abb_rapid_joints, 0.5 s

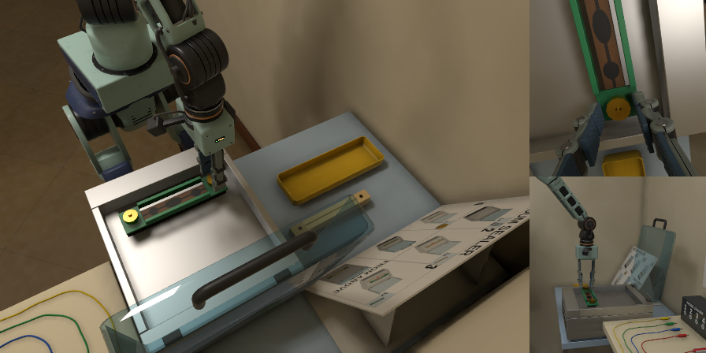R joints 28 18 28 124 -12 41 -77, 413 -22 169, 0 1 -100, -100 9 0, 37. Torso joints 364. Base. Camera 820 -252 805, -43 39 -81, 63 77 4
MoveAbsJ [28.5,17.9,28.2,123.9,-12.3,41.0,-76.9], vmax, fine, tool0;
g_MoveTo 37.0;
Set_torso [363.9];
Set_base [0.0,0.0,0.0];

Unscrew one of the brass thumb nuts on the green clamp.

MoveAbsJ [15.6,16.5,13.7,123.9,-5.7,40.3,-14.5], vmax, fine, tool0;
Set_base [-0.2,-0.1,0.0];
